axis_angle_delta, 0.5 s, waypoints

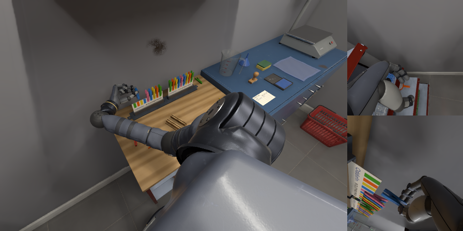R 541 -423 173, -40 -91 -6, 92 -40 0, 9, tips 15 34 124, 23 58 125, 7 57 124, -10 43 56, -22 42 51. L 551 350 211, 0 0 -100, -98 -19 0, 36, tips 15 -21 124, 24 -72 125, 6 -73 125, -10 -40 66, -21 -39 60. Base. Head -58 52. Camera 90 -64 664, 33 -53 -79, -85 -53 0

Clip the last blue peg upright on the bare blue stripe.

right position: -0.4 -0.6 -0.2; rotation: -0.02 0.99 -0.13 3.5; gripper: 0.0; thumb: 0.2 2.2 -0.9; index: -0.2 -1.0 -0.4; middle: -0.2 -1.0 -0.5; ring: 0.0 0.0 0.0; little: 0.0 0.0 0.0
left position: 0.0 0.0 0.0; gripper: 3.6; thumb: 0.0 0.1 0.0; index: 0.0 0.0 0.0; middle: 0.0 0.0 0.0; ring: 0.0 0.0 0.0; little: 0.0 0.0 0.0
base: 0.0 0.0 0.0
